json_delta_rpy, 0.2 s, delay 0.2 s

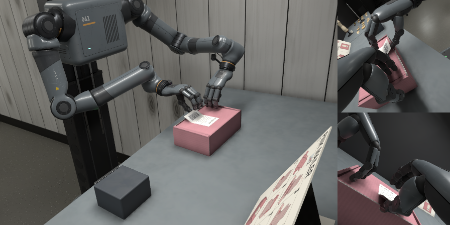R 497 90 112, 65 2 -76, 76 1 65, 39, tips 17 19 123, 26 75 125, 6 75 125, -15 75 121. L 509 211 94, -9 -3 -100, -3 100 -3, 47, tips 17 -15 124, 26 -78 125, 6 -78 125, -15 -79 121. Base. Camera 1158 -808 627, -60 68 -43, 77 63 -8

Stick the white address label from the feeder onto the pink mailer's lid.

{"right": {"position": {"x": 2.8, "y": -1.0, "z": 2.3}, "rotation": {"roll": 0.1, "pitch": -1.5, "yaw": -0.2}, "grip": 0.40}, "left": {"grip": 0.51}}
